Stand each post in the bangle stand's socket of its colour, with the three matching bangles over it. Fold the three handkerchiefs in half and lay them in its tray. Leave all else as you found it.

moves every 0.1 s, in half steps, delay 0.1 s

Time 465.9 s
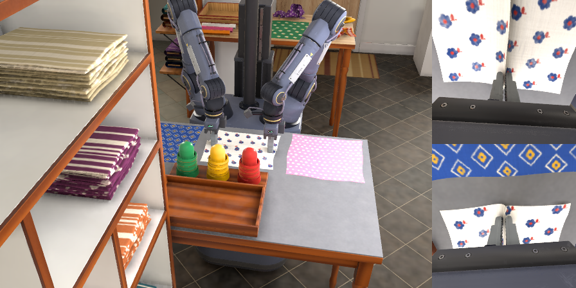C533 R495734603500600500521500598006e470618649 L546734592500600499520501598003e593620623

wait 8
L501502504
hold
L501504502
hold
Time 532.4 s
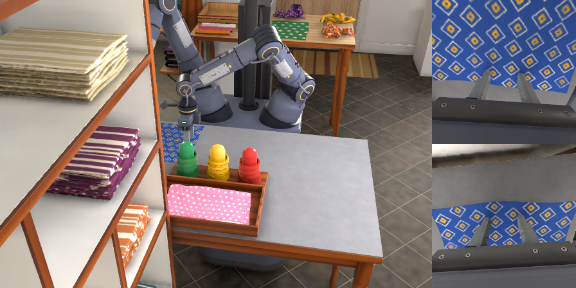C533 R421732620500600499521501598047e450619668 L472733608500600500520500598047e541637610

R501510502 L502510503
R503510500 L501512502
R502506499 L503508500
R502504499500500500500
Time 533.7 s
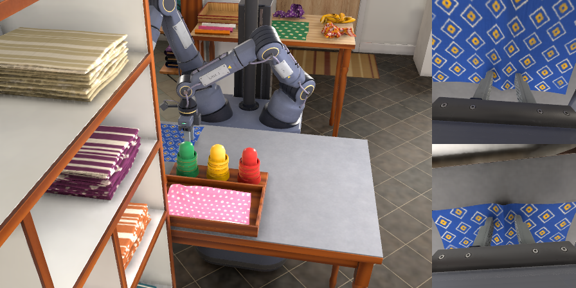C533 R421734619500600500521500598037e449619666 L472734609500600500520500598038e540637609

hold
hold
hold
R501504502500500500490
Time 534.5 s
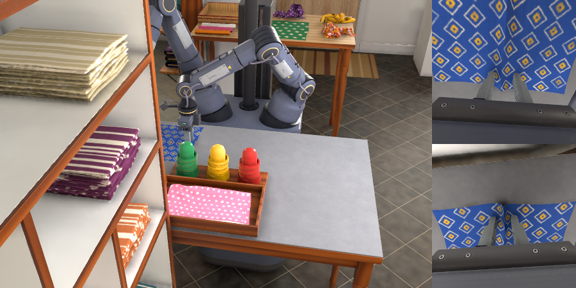C533 R421734619500600500521500598025e449619666 L472734609500600500520500598032e540637609

hold
hold
R502504503
R502504503500500500490 L504504502500500500493
R502502503500500500490
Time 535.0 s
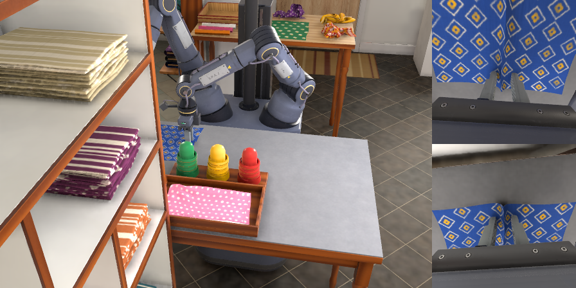C533 R421734619500600500521500598025e449619666 L472734609500600500520500598024e540637609

R502502503500500500490
hold
R501504502500500500497
L503506500
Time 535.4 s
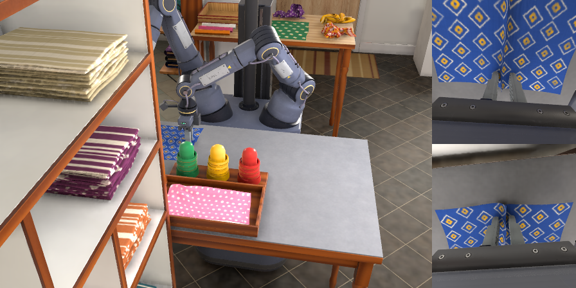C533 R421734619500600500521500598016e449619666 L472734609500600500520500598018e540637609

R503502500500500500496 L503506500500502500493
hold
L503504500
R502502503499500498493 L503504500500500500504
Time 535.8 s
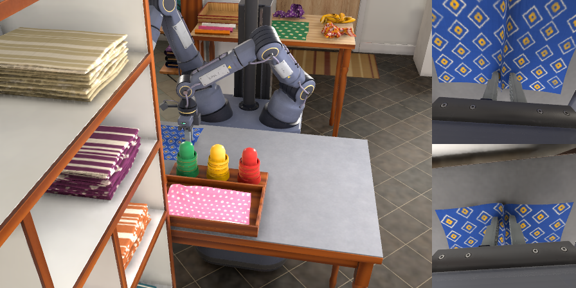C533 R421734619500600500521500598014e449619666 L472734609500600500521500598017e540637609

hold
R501504502
R501504502500500500494 L504504502500500500494
R501502502500500500494 L504504502500500500494
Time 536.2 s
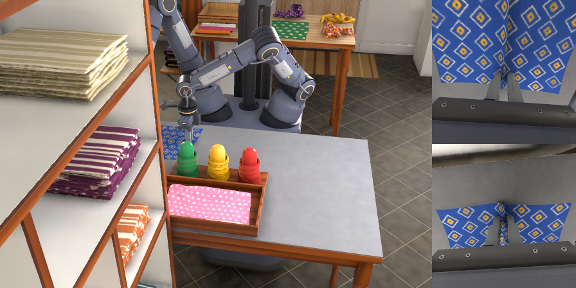C533 R421734619500600500521500598011e449619666 L472734609500600500521500598012e540637609

L504506502499500498494
hold
L504504502500500500495
hold
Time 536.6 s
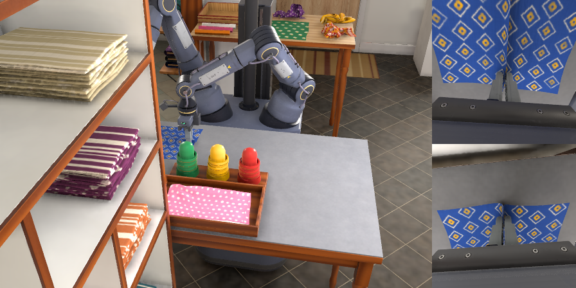C533 R421734619500600500521500598002e449619666 L472734608500600499521501598004e540637610

hold
hold
L502506503
R504504502
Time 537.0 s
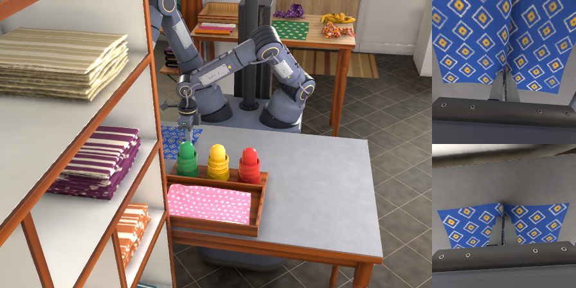C533 R421734619500600500521500598002e449619666 L472734608500600499521501598003e540637609

hold
L502504503
R502502503
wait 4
R504504502
L502506503
hold
R502502503
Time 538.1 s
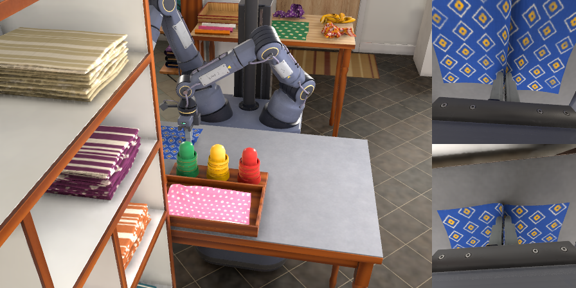C533 R421734619500600500521500598002e449619666 L472734608500600499521501598003e540637609

L502504503
hold
hold
R504504502
hold
hold
R502502503 L502506503
hold
hold
L502504503
R504504502
hold
hold
R502502503
hold
hold
hold
hold
R504504502 L502506503
hold
hold
L502504503
R502502503
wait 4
R504504502
L502506503
hold
R502502503
L502504503
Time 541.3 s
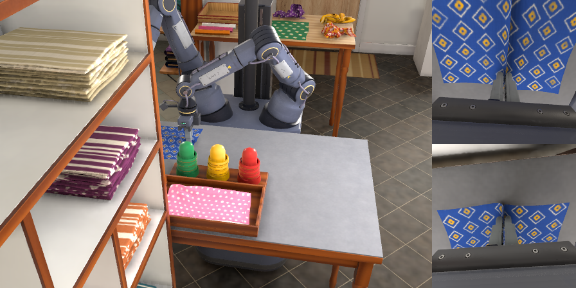C533 R421734619500600500521500598002e449619666 L472734608500600499521501598003e540637609

hold
hold
R504504502
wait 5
R502502503
R504498502 L504500502
R504492502 L505494504
R504484502 L505486504
R506476501501502502500 L506476501
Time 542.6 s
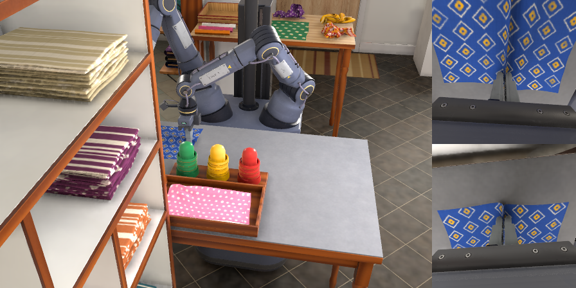C533 R421733619500600500521500598002e449619667 L472734609500600500521500598003e540637610

R507470499 L507470499
R507466499 L510466500
R513460500 L514460499
R520458500 L520458500
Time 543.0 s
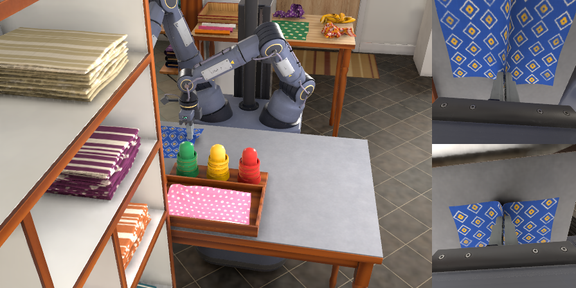C533 R422727619500600500522500598002e450618672 L473727608500600500521500598003e543634610

R527452499 L529454498
R530450497 L533452497
R535448496 L535448496
R535448496 L536448497
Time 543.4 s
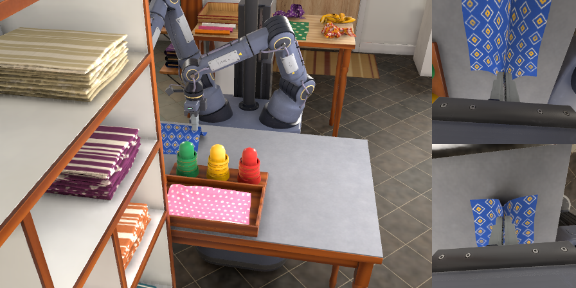C533 R428717618500600500522500598002e451618680 L479717608500600500521500598003e550630612

R535448496 L536448497
R535448493 L534448494
R534448491497500500500 L534448491497500500500
R533448490 L534446489
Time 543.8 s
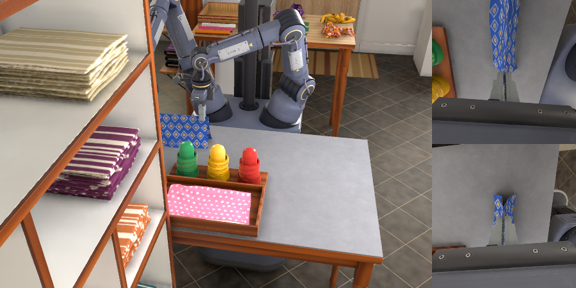C533 R435706617500600500522500598002e451618687 L486706606500600499521501598003e559625615

R533446487496500501500 L534446489496500501500
R533446484494500502500 L532446485496500501500
R532448485 L531448484494500499500
R531446484496500501500 L531446484494500499500
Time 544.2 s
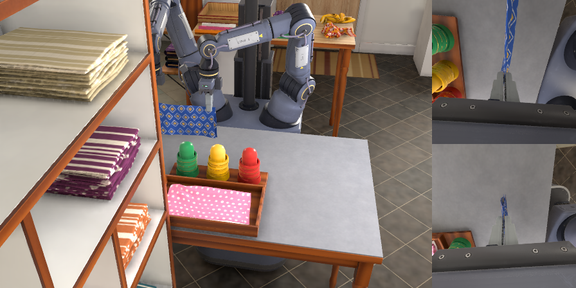C533 R442695614499600496522504598002e451619692 L492695603499600497521504598003e568622618

R531446484494500502500 L531446484493500501500
R531446484493500501500 L532446485494500502500
R531448484493500501500 L531448484494500502500
R531446484494500502500 L532446483493500501500
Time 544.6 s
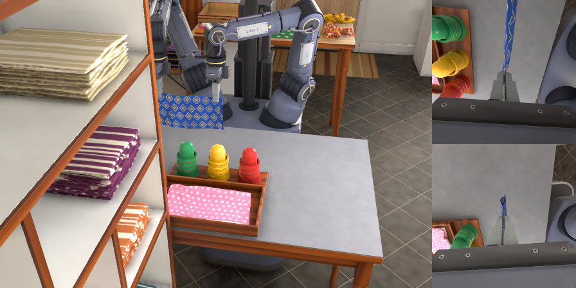C533 R448684610498600492522508597002e450620693 L498684600498600492521508597003e575620622

R529450485496500501500 L529450485
R526452485496498501500 L527452486496500501500
R525458486496498501500 L526456488496500501500
R521464491496500501500 L523464490496500501500
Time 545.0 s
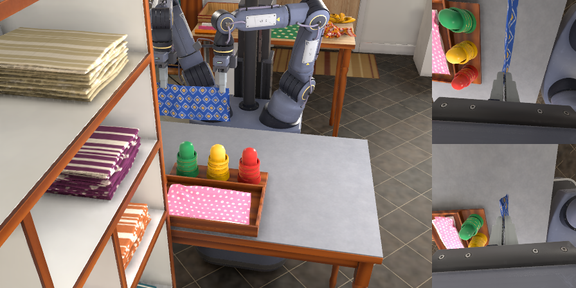C533 R453673606497599489521512597002e450620691 L504673596497599488521512597003e580618625

R514478495 L514478495
hold
hold
hold
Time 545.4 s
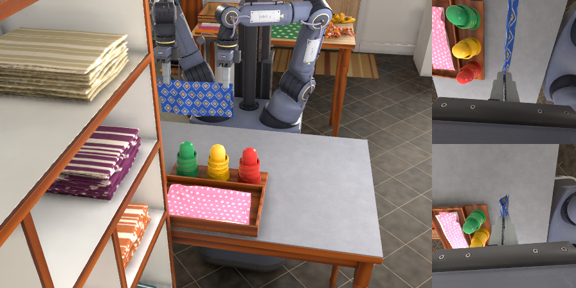C533 R456670605497599487521513597002e450619690 L506670595497599487521513597003e582618627

hold
hold
R500498503
R501500504
R501500504 L502500503
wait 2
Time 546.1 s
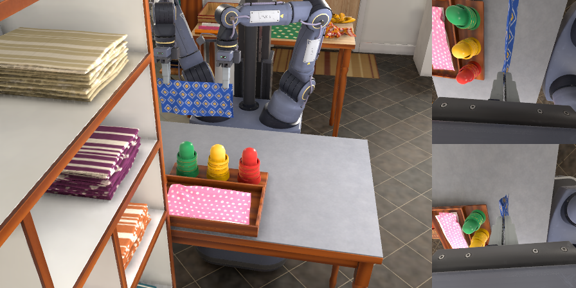C533 R455670605497599487521513597002e450619691 L506670595497599487521513597003e582618627

hold
R506496488498500501500 L507498489497500500500
R512494476497500502500 L512496476496500501500
R517494466496500501500 L517494464496498501500
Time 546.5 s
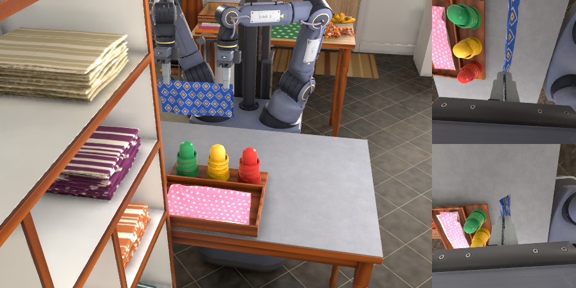C533 R456670604497599486521514597002e450619690 L507670593497599486521514597003e582618627

R518494461496500501500 L521494458496500501500
R522494453494500502500 L522494453496500501500
R525494448494500502500 L525492448494500502500
R527492444494500502500 L527490444493500501500
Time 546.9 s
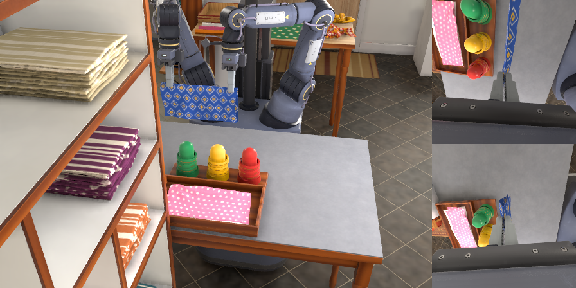C533 R460669594496599483521517596002e451618683 L511669584496599483520517596003e584618626

R529490437493500501500 L529490437493500501500
R527492434491500502500 L528492435493500501500
R526492432491500502500 L528492432491500502500
R524492433491500502500 L524494433491500502500
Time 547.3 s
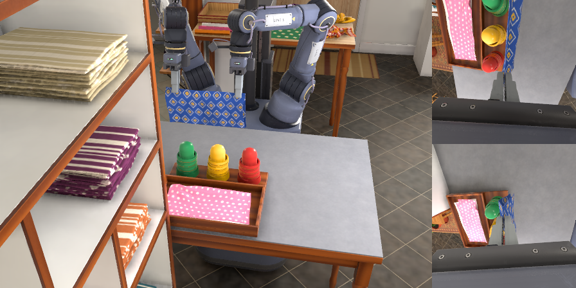C533 R465667581495598479521522595002e454617671 L516667570495598478521522595003e585619624

R520492431491500502500 L520494428491500502500
R514496431492500503500 L515496428493500501500
R510498429491500502500 L510496429491500502500
R505500428491500502500 L508498428491500502500
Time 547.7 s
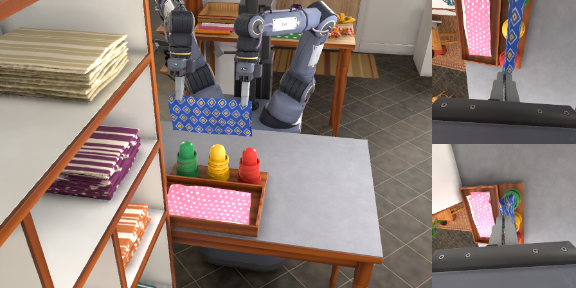C533 R469666563494596473520528594002e459618656 L520666553494596472520528594003e584621618

R500500429491500502500 L503500429491500502500
R498500428491500502500 L500500429491498502500
R496502427491500502500 L498502428491498502500
R496504430491500502500 L496502430491500502500
